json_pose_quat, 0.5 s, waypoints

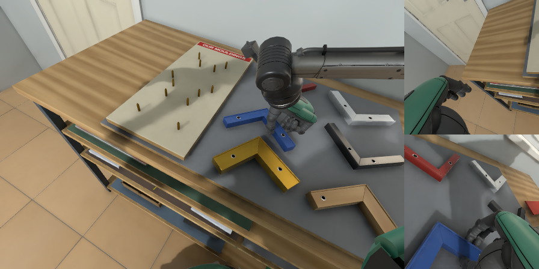R 422 -319 828, -2 0 -100, 2 -100 0, 19, tips 15 31 124, 24 64 125, 7 65 125, -10 40 62, -21 39 56. L 425 233 1020, 0 0 -100, -100 0 0, 96, tips 15 12 123, 21 -106 124, 4 -106 125, -12 -107 122, -28 -104 102. Base. Head -17 37. Camera 193 -26 1173, 58 -23 -78, -28 -96 8
{"right": {"position": [0.422, -0.319, 0.828], "rotation": [0.002, -1.000, -0.009, 0.008], "gripper": 0.019, "thumb": [0.015, 0.031, 0.124], "index": [0.024, 0.064, 0.125], "middle": [0.007, 0.065, 0.125], "ring": [-0.010, 0.040, 0.062], "little": [-0.021, 0.039, 0.056]}, "left": {"position": [0.425, 0.233, 1.020], "rotation": [0.001, 0.707, -0.707, 0.000], "gripper": 0.096, "thumb": [0.015, 0.012, 0.123], "index": [0.021, -0.106, 0.124], "middle": [0.004, -0.106, 0.125], "ring": [-0.012, -0.107, 0.122], "little": [-0.028, -0.104, 0.102]}, "base": [0.000, 0.000, 0.000], "head": [-0.299, 0.650]}

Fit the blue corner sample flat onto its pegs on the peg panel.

{"right": {"position": [0.422, -0.319, 0.844], "gripper": 0.005, "thumb": [0.017, 0.048, 0.118], "index": [0.023, 0.056, 0.122], "middle": [0.006, 0.057, 0.122], "ring": [-0.010, 0.041, 0.058], "little": [-0.021, 0.041, 0.053]}, "left": {"rotation": [0.000, 0.707, -0.707, 0.000]}, "base": [0.000, 0.000, -0.001], "head": [-0.298, 0.650]}
